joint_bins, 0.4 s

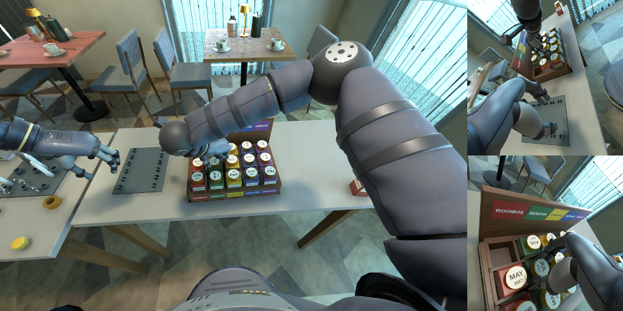R joints 103 -1 -112 97 -104 95 -37, 483 27 100, 2 1 -100, 71 -70 1, 33, tips 15 22 124, 24 69 126, 6 70 125, -10 43 56, -22 41 51. L joints 87 87 -82 116 117 -66 -44, 411 316 174, 0 0 -100, -36 93 0, 42, tips 15 -18 125, 24 -75 125, 7 -76 126, -10 -40 66, -21 -39 60. Torso joints 667. Base. Head -5 51. Camera 127 -6 553, 63 -5 -78, -9 -100 0

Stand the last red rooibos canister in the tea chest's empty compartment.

144 157 135 157 143 140 127 110 128 126 128 127 133 128 128 132 128 128 125 131 128 127 131 128 128 128 128 128 128 128 113 128 128 128 128 128 128 128 128 128 128 128 128 128 128 128 128 128 128 128 128 128
